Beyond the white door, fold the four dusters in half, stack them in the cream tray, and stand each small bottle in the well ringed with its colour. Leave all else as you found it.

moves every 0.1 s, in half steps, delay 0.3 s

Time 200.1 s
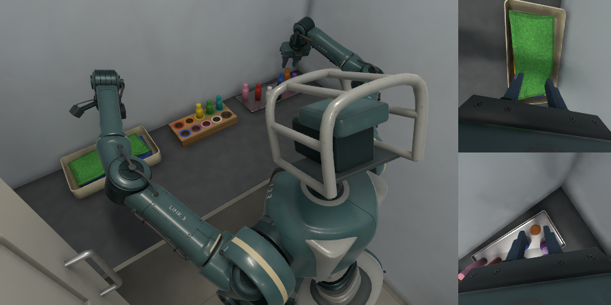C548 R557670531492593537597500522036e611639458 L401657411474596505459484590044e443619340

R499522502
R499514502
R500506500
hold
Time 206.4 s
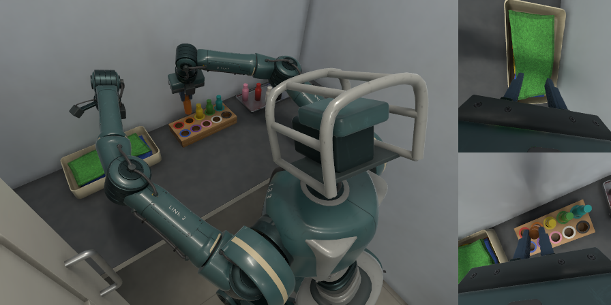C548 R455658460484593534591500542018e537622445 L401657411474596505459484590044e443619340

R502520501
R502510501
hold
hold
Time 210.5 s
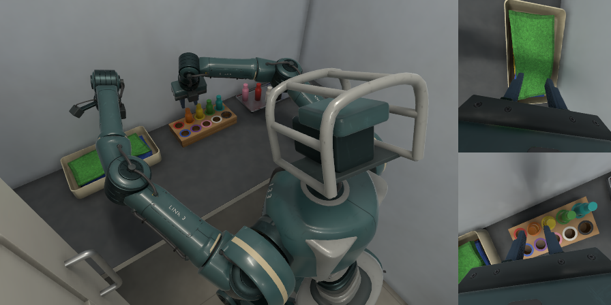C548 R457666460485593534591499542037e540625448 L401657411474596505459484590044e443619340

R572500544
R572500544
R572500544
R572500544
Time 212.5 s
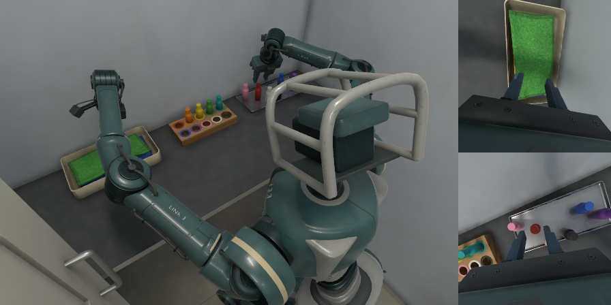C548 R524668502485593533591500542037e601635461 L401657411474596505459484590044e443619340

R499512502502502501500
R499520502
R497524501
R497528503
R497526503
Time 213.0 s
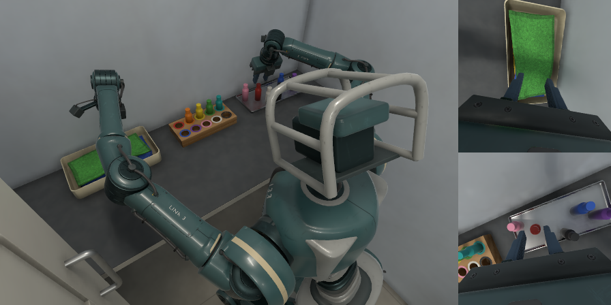C548 R524669502485593534591500542037e602636461 L401657411474596505459484590044e443619340

R499522502
R500516500502500501500
hold
hold
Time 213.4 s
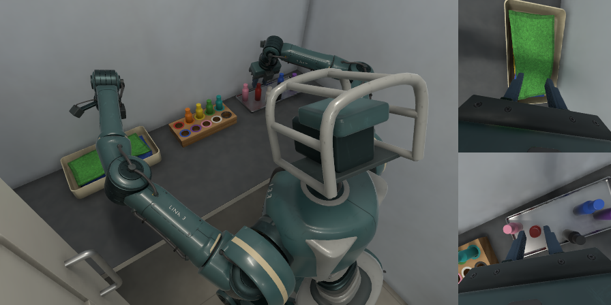C548 R523675503485593534591500541037e602637461 L401657411474596505459484590044e443619340

hold
R500500500500500500494
hold
R500500500500500500494
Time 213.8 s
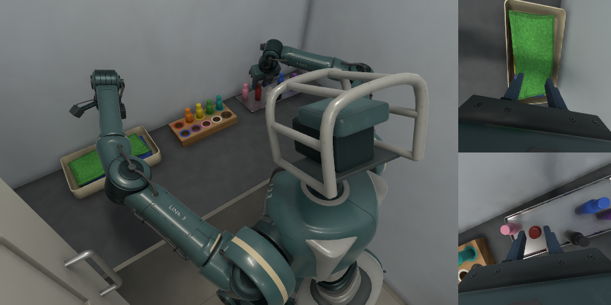C548 R523677503485592535591500541037e602638461 L401657411474596505459484590044e443619340

R500500500500500500494
R500500500500500500494
R500500500500500500494
R500500500500500500494
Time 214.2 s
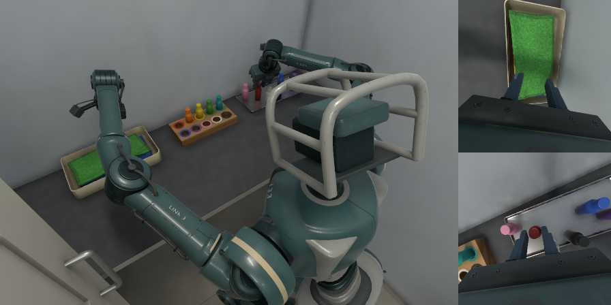C548 R523677503485592535591500541025e602638461 L401657411474596505459484590044e443619340

R500500500500500500494
hold
R500500500500500500494
hold
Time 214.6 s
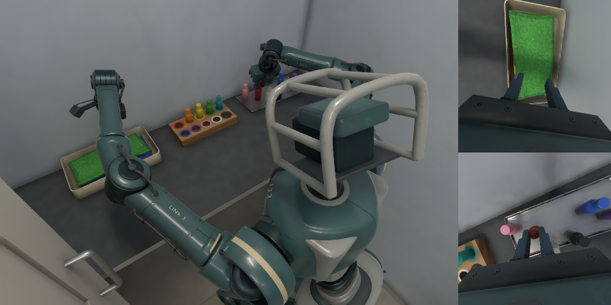C548 R523677503485592535591500541018e602638461 L401657411474596505459484590044e443619340

hold
R500492500
R500484500
R500474500
R500466500
R500458500
R500450500498500499500
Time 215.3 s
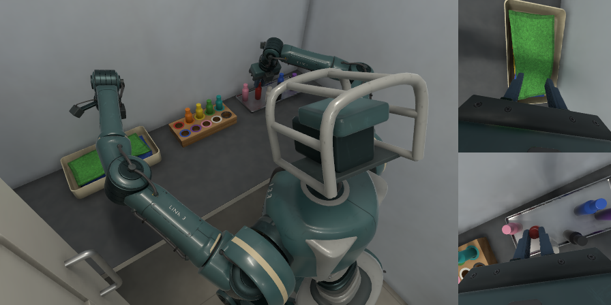C548 R524675503485592535591500541018e602638461 L401657411474596505459484590044e443619340

R498440499
R497436497
R484440488500498500500
R470450480
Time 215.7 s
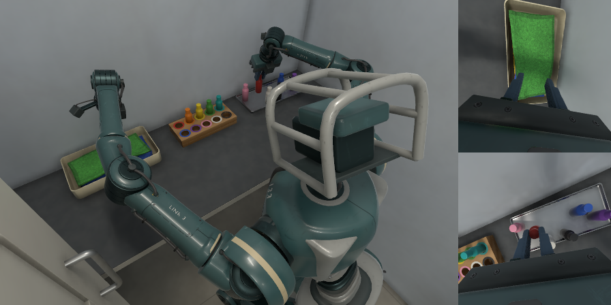C548 R523665503485593534591500541018e601635461 L401657411474596505459484590044e443619340

R453468472500500500500e462474500
R445484466e458476500
R442492462
R441496462
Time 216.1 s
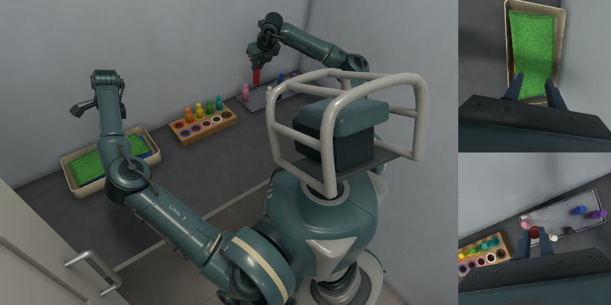C548 R519653500484593534591500542018e595630461 L401657411474596505459484590044e443619340

R440496463
R442496464
R442496462
R441496462
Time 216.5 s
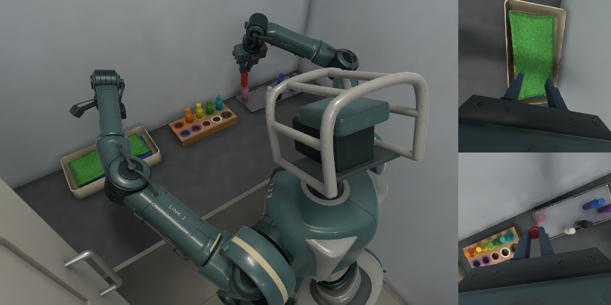C548 R508651493485593534591500541018e586626461 L401657411474596505459484590044e443619340

R441496462
R441498462
R442500462
R442500462
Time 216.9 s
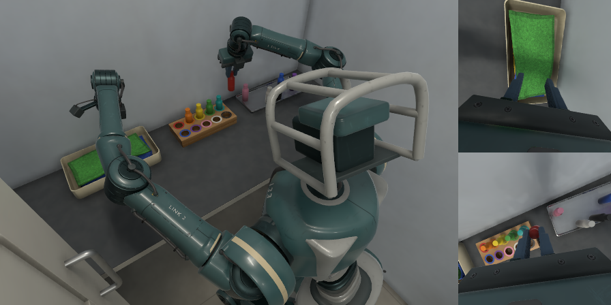C548 R495651485485593534591500541018e574623460 L401657411474596505459484590044e443619340

R442500464
R440500463
R440500463
R441500462
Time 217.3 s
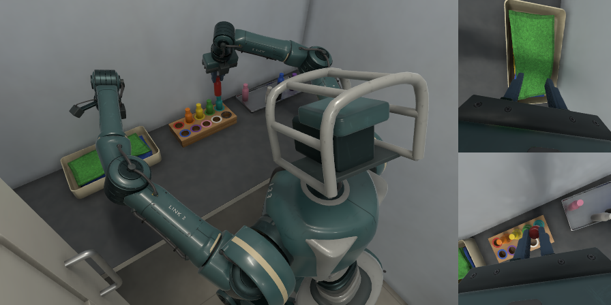C548 R481650476485593534591500541018e563621457 L401657411474596505459484590044e443619340

R442502462
R442502464
R442502464
R441502462
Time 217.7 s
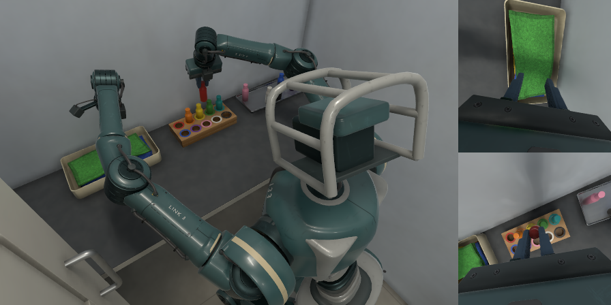C548 R468650467485593534591500541018e550620452 L401657411474596505459484590044e443619340

R441504462
R443506465
R452522469497498501500
R463538476
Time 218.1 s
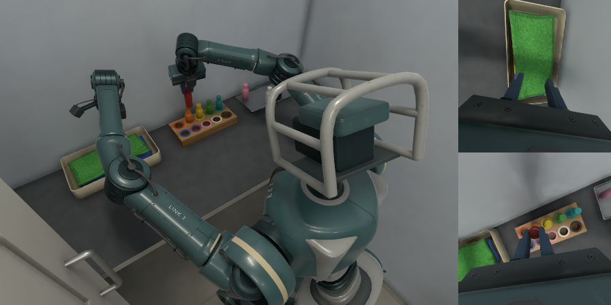C548 R457651461485593534591500541018e537620443 L401657411474596505459484590044e443619340

R479548488500500500500
R493550497
R500544500
R502536501
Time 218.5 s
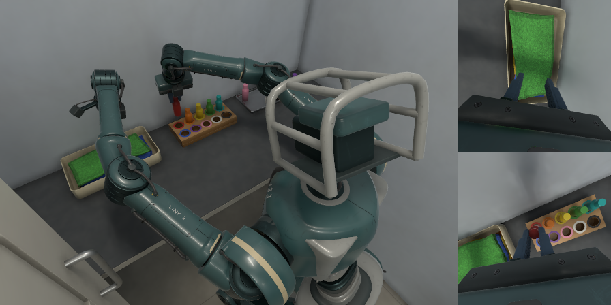C548 R446657454484593533591500542018e528622436 L401657412474596505459484590044e443619340

R500526500
R500520500
hold
R500502500
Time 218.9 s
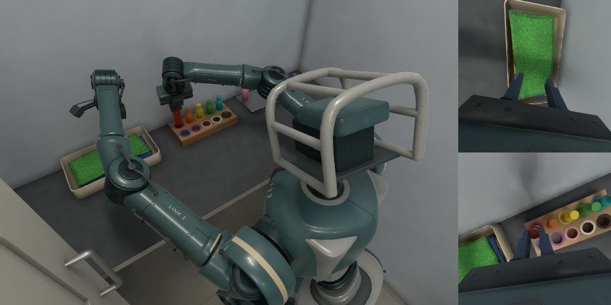C548 R445666453484593534591500542018e528626438 L401657412474596505459484590044e443619340

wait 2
R499502502
R498504504
R498508504502502501500
R499510502
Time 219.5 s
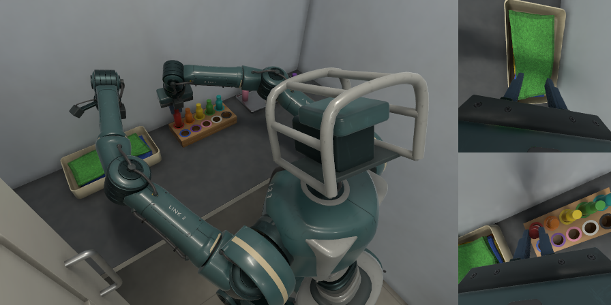C548 R445668453484593534591500542018e528628438 L401657411474596505459484590044e443619340

R500510500500500500500
R500510500
R500510500
R500510500
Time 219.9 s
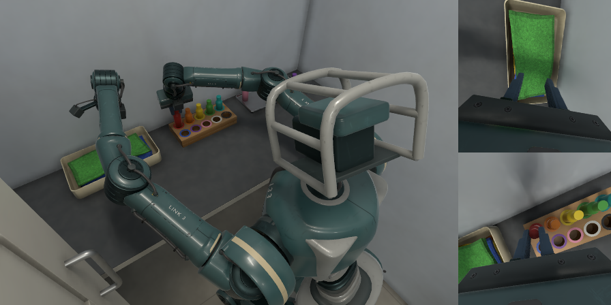C548 R445669454484593535591500541018e528628439 L401657411474596505459484590044e443619340

R500510500
R500510500
R500510500
R500510500
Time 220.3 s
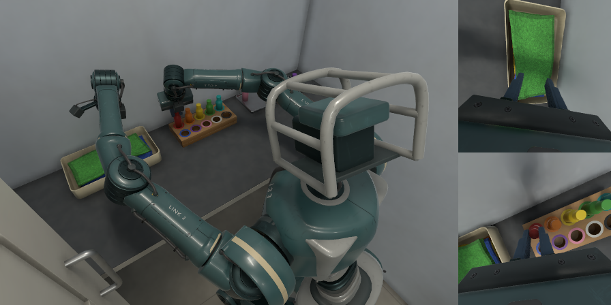C548 R445672454484593534591500541018e528629439 L401657411474596505459484590044e443619340

R500510500
R500510500
R500508500
R500500500
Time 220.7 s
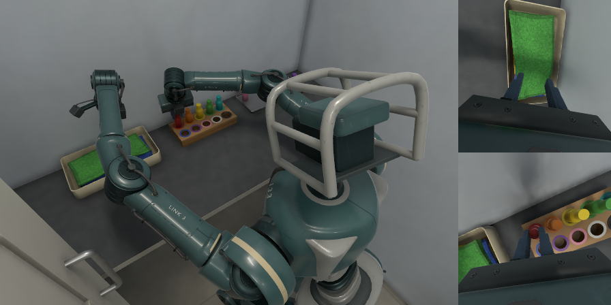C548 R445674454485593534591500541018e528631440 L401657411474596505459484590044e443619340

hold
hold
hold
hold
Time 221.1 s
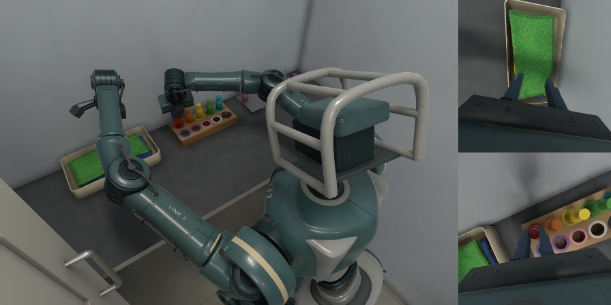C548 R445674454484593534591500541018e528631440 L401657411474596505459484590044e443619340

hold
R500500500500500500515
hold
hold
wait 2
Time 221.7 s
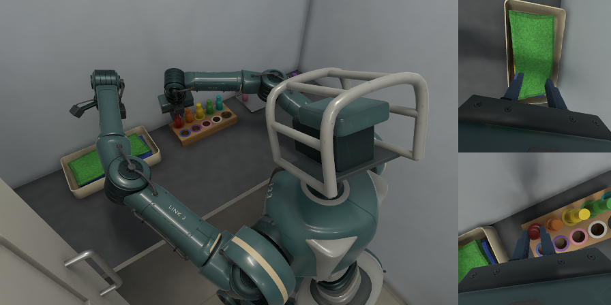C548 R445674454484593534591500541022e528631440 L401657411474596505459484590044e443619340

hold
hold
hold
R500488500
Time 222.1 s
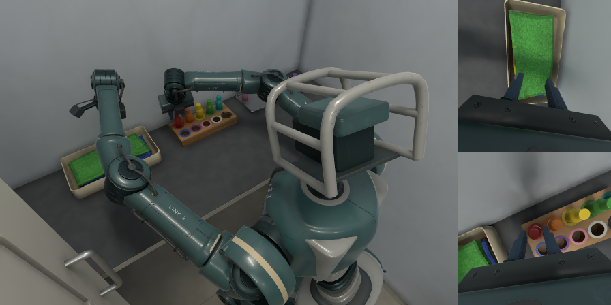C548 R445674454484593534591500541033e528631440 L401657411474596505459484590044e443619340

R503476499
R505462498
R513454500500500500504
R534460511500502500500
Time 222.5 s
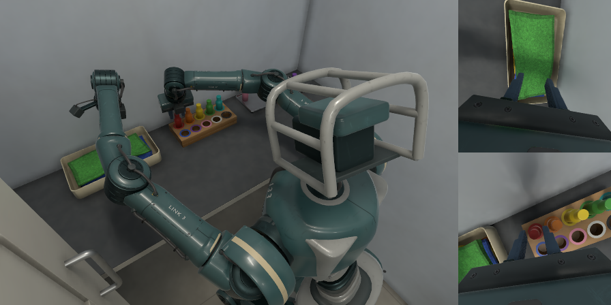C548 R445673454484593534591500541033e528630440 L401657412474596505459484590044e443619340

R557472529500504500500
R569486541500504500500
R570496543500506500500
R570500543500506500500
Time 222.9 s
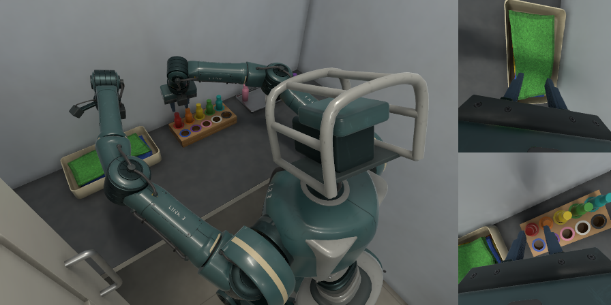C548 R450664455485593535591500540037e531626441 L401657411474596506459484590044e443619340

R569500545500504500500
R569500545498504499500
R569500545498504499500
R570500543501504498500
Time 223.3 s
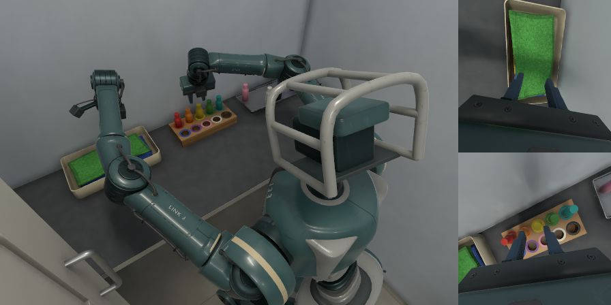C548 R466663465486593535593500537037e545625451 L401657411474596505459484590044e443619340

R569500545501504498500
R569502545500504500500
R569502545500504500500
R569500545
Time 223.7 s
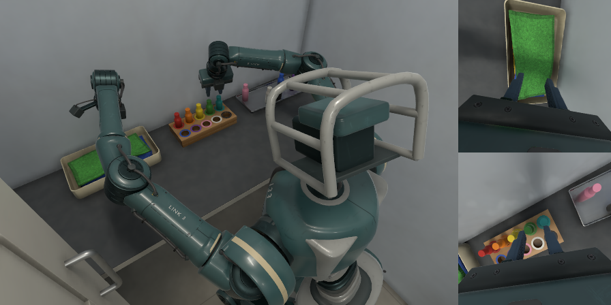C548 R479663473487593535594500535037e560626458 L401657411474596505459484590044e443619340

R569500545500504500500
R571500546
R569500545501504498500
R569500545501504498500
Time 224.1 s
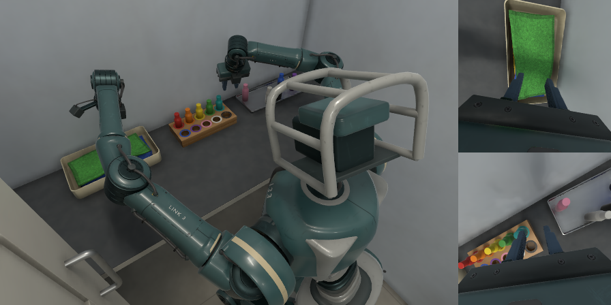C548 R496664484488593535595500532037e574629461 L401657411474596505459484590044e443619340

R570500543
R570500543500504500500
R569502545
R569502545500504500500e550508492
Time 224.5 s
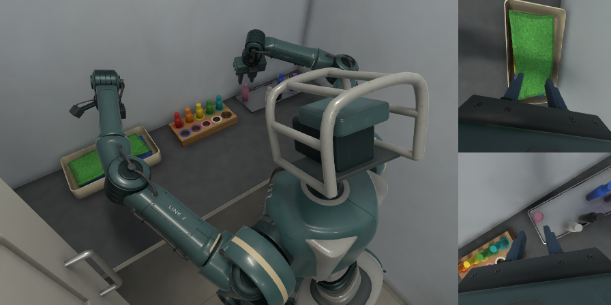C548 R511664494489593536596500530037e587631462 L401657411474596505459484590044e443619340

R569502545498504499500e546506490
R570500543500504500500e542508491
R569502545500506500500
R569502545500508500500
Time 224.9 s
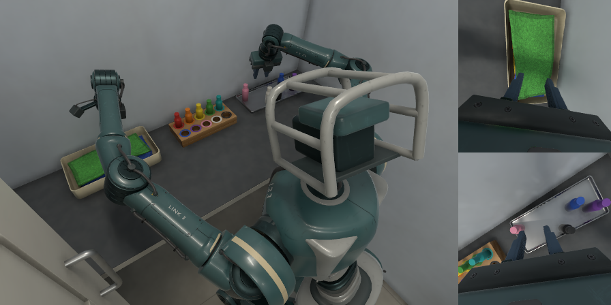C548 R526664504489593536596500527037e599634461 L401657412474596505459484590044e443619340

R568504544501508498500
R559510538
R545516532
R529518524500500500500
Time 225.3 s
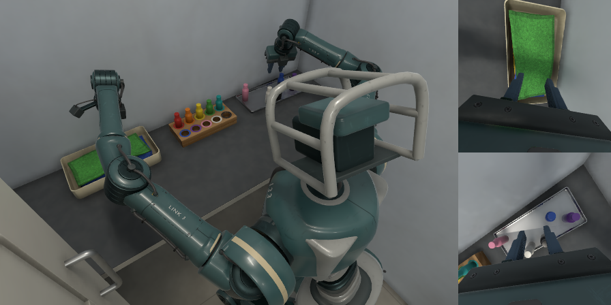C548 R541664514491593536597501523037e608636459 L401657411474596505459484590044e443619340

R514518517
R505512509
hold
hold
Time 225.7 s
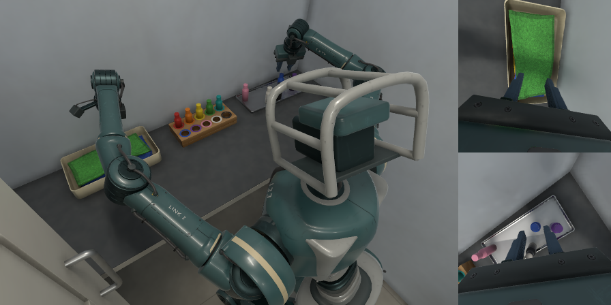C548 R550667520492593536598500522037e612638458 L401657411474596505459484590044e443619340

hold
R497506501
R497512503
R497518503
R497522503
R497526503
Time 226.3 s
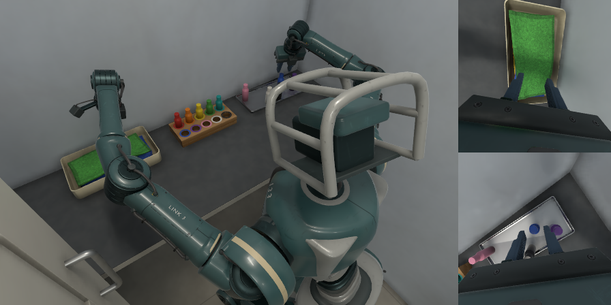C548 R550669521492593537598500522037e612639458 L401657411474596505459484590044e443619340

R497526503
R497520501
R500516500
hold
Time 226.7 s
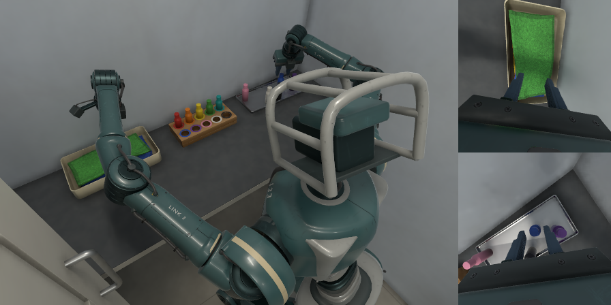C548 R549674521492593537598500522037e612640458 L401657411474596505459484590044e443619340

hold
hold
R498500499500500500494
hold
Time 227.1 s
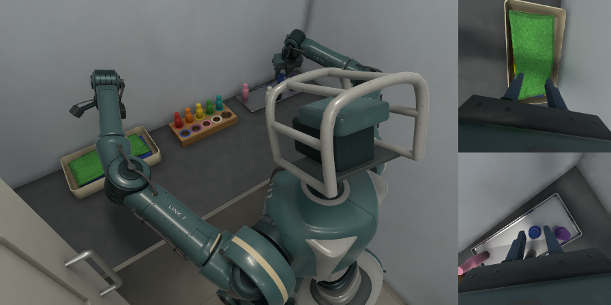C548 R549677522492593537598500522037e613641458 L401657412474596505459484590044e443619340

R500500500
R500500500500500500494
hold
R500500500500500500494
hold
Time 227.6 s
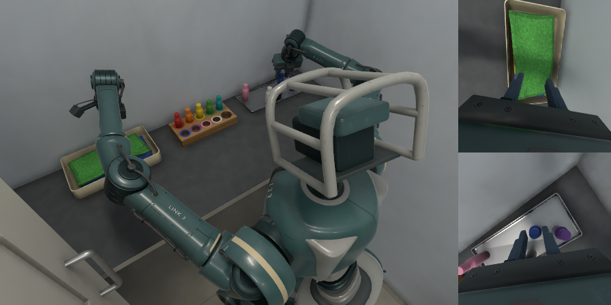C548 R549677521492593537598500522031e613641458 L401657411474596505459484590044e443619340

R500500500500500500494
hold
R500500500500500500494
hold
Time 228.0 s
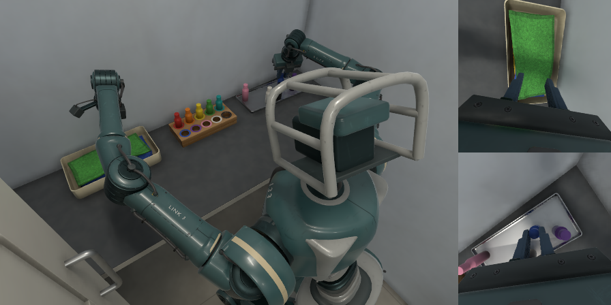C548 R549677521492593537598500522019e613641458 L401657411474596505459484590044e443619340

hold
R500492500
R500484500
R500474500
R500466500
R501456498
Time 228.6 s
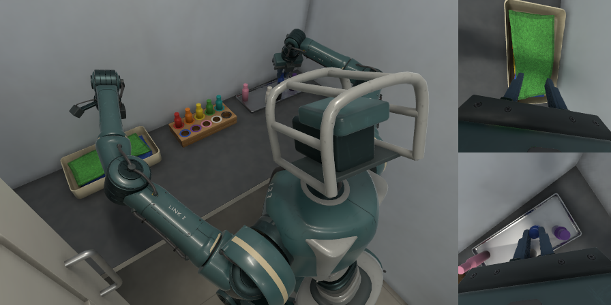C548 R549676522492593537598500522018e612641458 L401657412474596505459484590044e443619340

R500450500
R498440499
R497434497e484472501
R486440487500498500500
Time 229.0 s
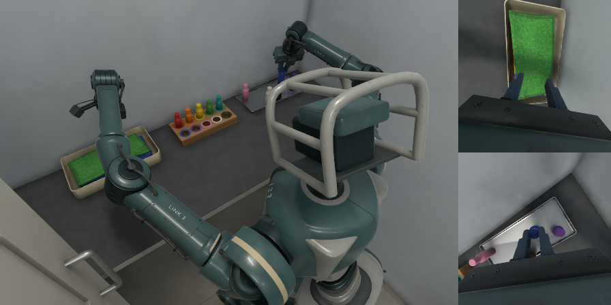C548 R549668521492593537598500522018e611639458 L401657411474596505459484590044e443619340

R473452477500496500500
R458470467500492500500
R449484459500490500500
R444492454500492500500
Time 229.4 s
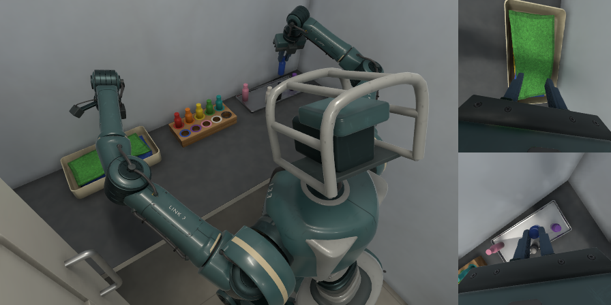C548 R547655520491593537597500523018e608634459 L401657411474596505459484590044e443619340

R444496454500492500500
R445498457500492500500
R445496457500494500500
R444496454500494500500
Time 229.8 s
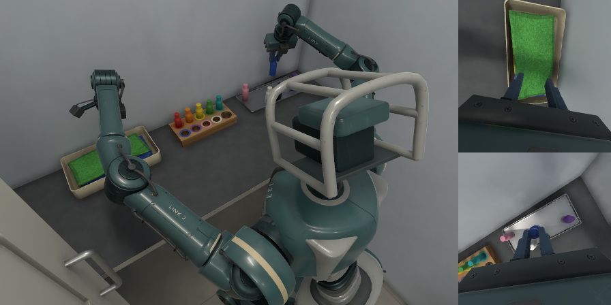C548 R536652511489593536596500528018e603632459 L401657411474596505459484590044e443619340

R446496455500494500500
R446498455500494500500e471486502
R446498455497494501500e467482500
R445496457499494502500
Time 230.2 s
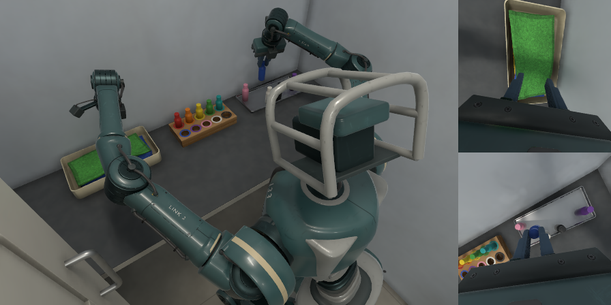C548 R524651501488593536594499533018e597630461 L401657411474596505459484590044e443619340

R445498457500494500500
R444498454500494500500
R444498454500494500500
R445500457
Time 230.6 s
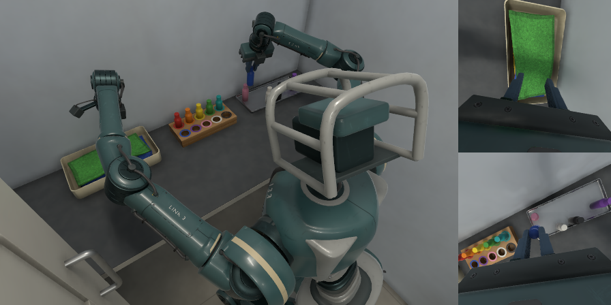C548 R512650491486593535593500537018e590627461 L401657411474596505459484590044e443619340

R445500457500496500500
R446500455
R446500455
R445500457
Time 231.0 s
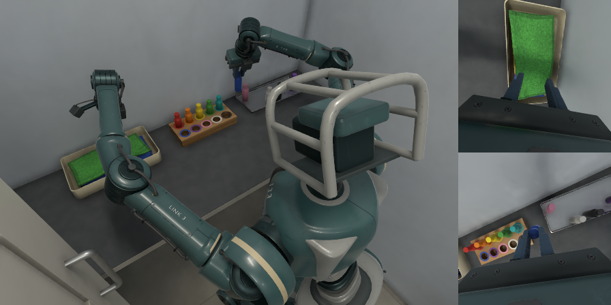C548 R502650483485593534592500540018e580624460 L401657411474596505459484590044e443619340

R443500456
R446500455
R446502455
R445502457
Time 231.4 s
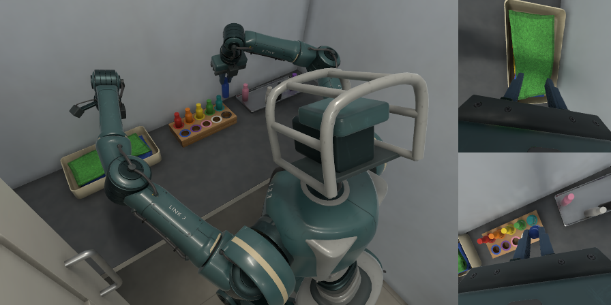C548 R488650472485593534591499541018e569622459 L401657411474596505459484590044e443619340

R445502457
R446500455499500502500
R446500455
R445502457
